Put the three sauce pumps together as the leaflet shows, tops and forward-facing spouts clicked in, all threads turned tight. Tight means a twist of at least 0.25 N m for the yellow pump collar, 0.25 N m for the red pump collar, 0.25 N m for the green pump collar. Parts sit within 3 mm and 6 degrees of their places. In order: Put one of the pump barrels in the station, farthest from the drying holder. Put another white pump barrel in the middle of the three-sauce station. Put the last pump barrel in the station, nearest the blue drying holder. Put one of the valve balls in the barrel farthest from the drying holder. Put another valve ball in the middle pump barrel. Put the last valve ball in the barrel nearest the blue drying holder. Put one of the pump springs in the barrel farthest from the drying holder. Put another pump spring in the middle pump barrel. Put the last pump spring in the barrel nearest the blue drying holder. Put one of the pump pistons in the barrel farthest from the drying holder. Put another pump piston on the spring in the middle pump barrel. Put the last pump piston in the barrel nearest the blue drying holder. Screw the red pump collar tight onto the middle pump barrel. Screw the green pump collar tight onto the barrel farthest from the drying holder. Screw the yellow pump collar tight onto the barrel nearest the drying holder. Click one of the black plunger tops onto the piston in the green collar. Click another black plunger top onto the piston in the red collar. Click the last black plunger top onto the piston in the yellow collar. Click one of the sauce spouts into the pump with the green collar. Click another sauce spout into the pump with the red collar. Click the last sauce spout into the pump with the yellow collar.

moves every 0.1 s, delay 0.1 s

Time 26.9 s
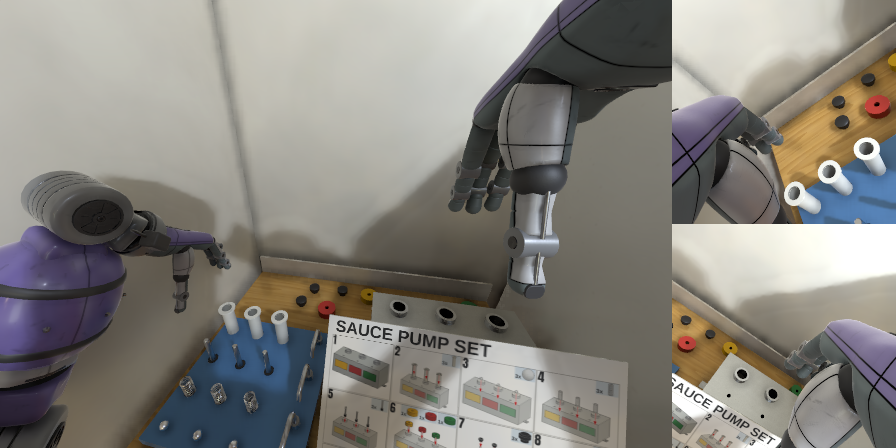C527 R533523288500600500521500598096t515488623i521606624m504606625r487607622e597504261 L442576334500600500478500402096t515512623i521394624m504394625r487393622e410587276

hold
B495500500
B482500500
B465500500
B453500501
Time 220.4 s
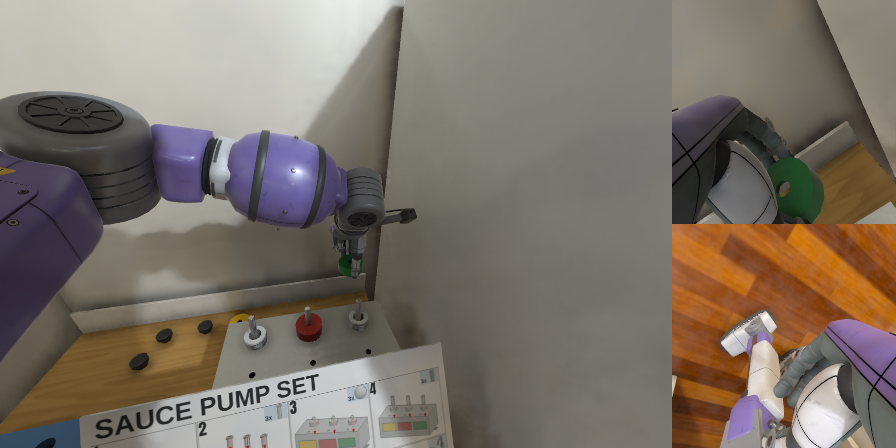C527 R548718186474550582475579444029t515525624i521569625m504569626r488570622e565599162 L514579352500600501519501402049t516487624i524423625m506423625r490458556e447514305

R500500500 L507479470499485501500
L506483474499488501500
L505487479499490500500
L504492485499493500500
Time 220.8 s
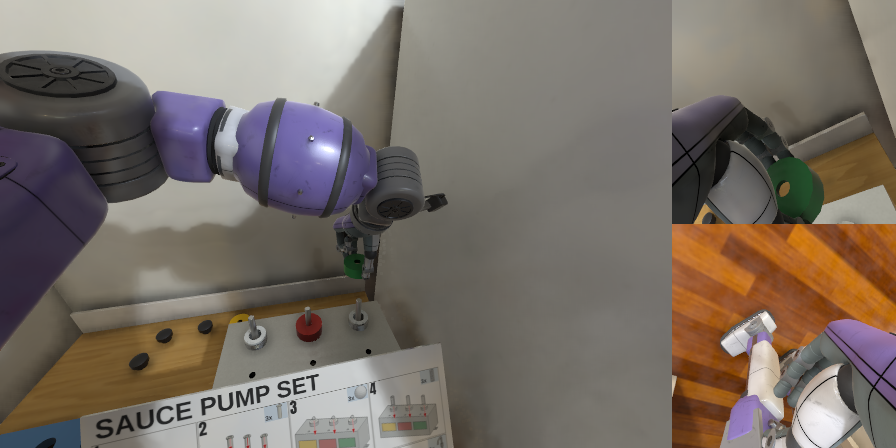C527 R548718186474550582475579444029t515525624i521569625m504569626r488570622e565599162 L516571341500600501538501407049t516487624i524423625m506423625r490458556e452507302

L502495491499496500500
L502498496499498500500
L501499499
hold
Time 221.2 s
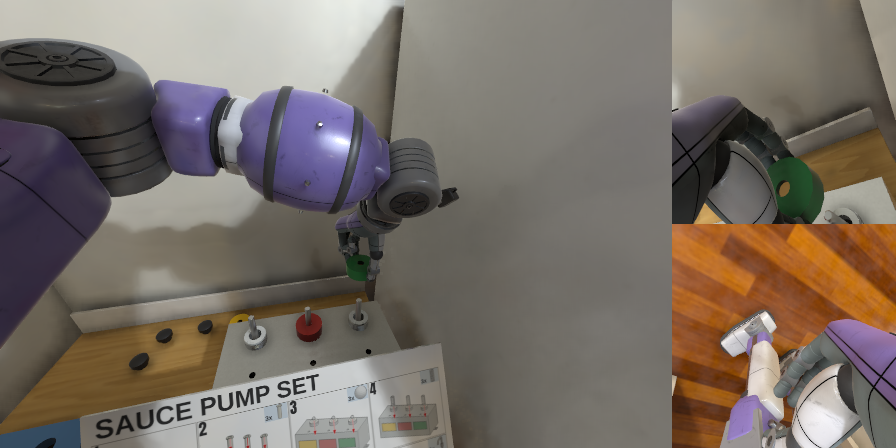C527 R548718186474551582475579444029t515525624i521569625m504569626r488570622e565599162 L517569338500600500543500410049t516487624i524423625m506423625r490458556e454505301

hold
L500504500
L500509500e502500500
L500519501
L501526501
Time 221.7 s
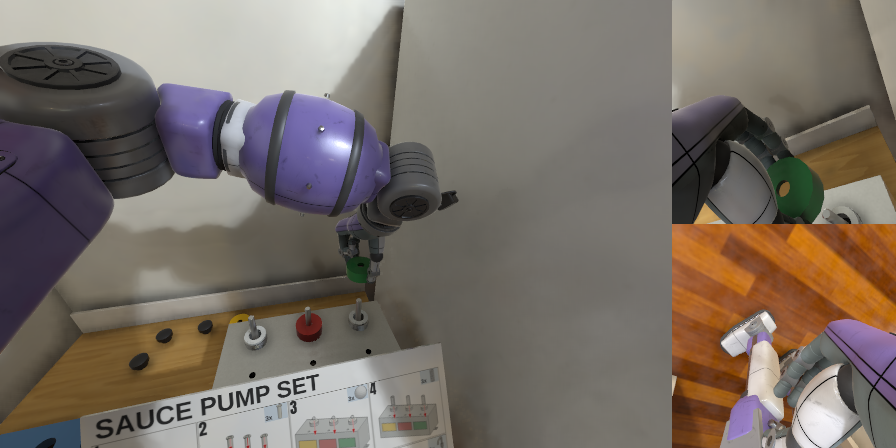C527 R548718186474551582475579444029t515525624i521569625m504569626r488570622e565599162 L517571337500600500543500410049t516487624i524423625m506423625r490458556e455506302

L501532500m500511497r500499500
L500533500
L500529500
L500523500
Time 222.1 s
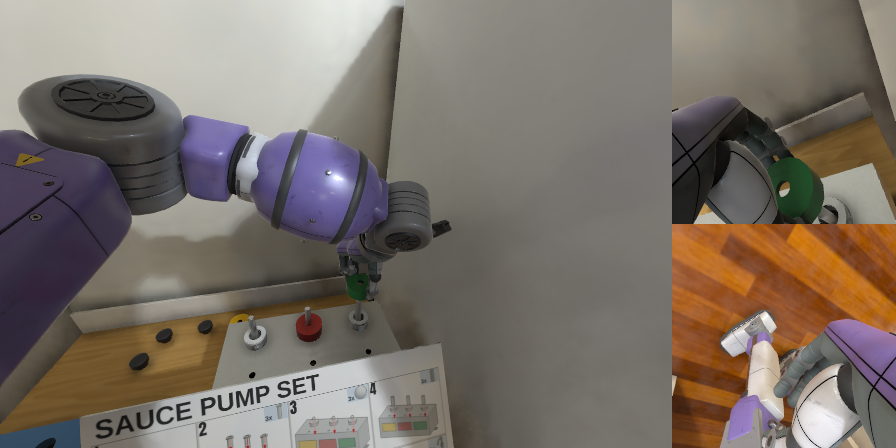C527 R548718186474551582475579444029t515525624i521569625m504569626r488570622e565599162 L517583338500600500543500410049t516487624i524423625m506423625r490457556e456512304

L500516500
L500509500e503503501
L500504500e502500500
L500501500e501497499
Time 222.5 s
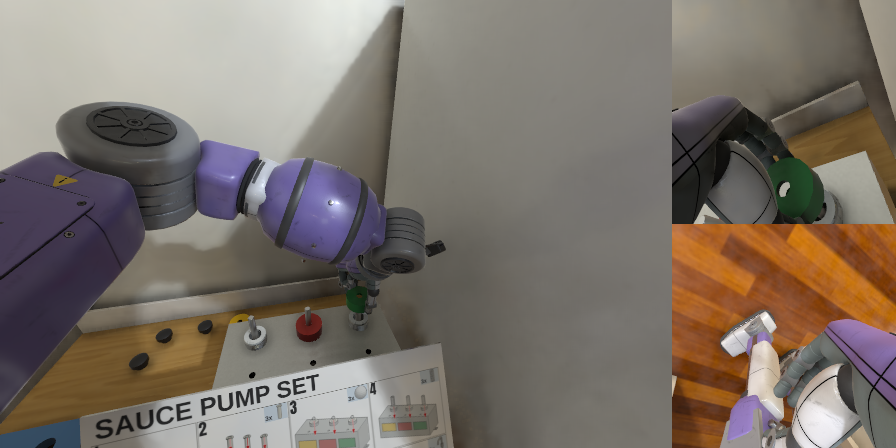C527 R548718186474551582475579444029t515525624i521569625m504569626r488570622e565599162 L517590338500600500543500410049t516487624i524423625m506423625r490457556e458515305

Le500500500
hold
hold
hold
